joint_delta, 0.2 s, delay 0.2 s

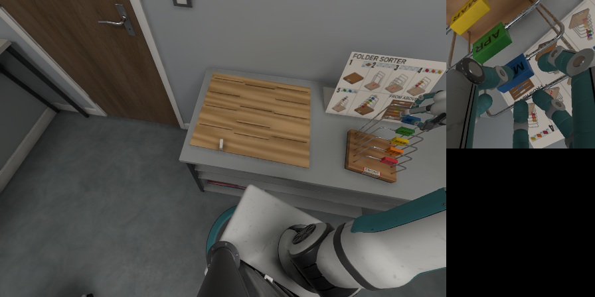R joints 24 21 95 19 45 -46, 658 -195 243, 39 9 -92, 90 16 40, 31, tips 0 -27 147, 41 -13 147, 13 18 147, -13 18 147, -41 -13 147. Torso joints 641. Base. Camera -4 215 765, 37 21 -90, 49 -87 0

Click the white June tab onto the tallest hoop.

R479446547496522485501t500500500i500500501m500500500r500501501l500500501 B500500500
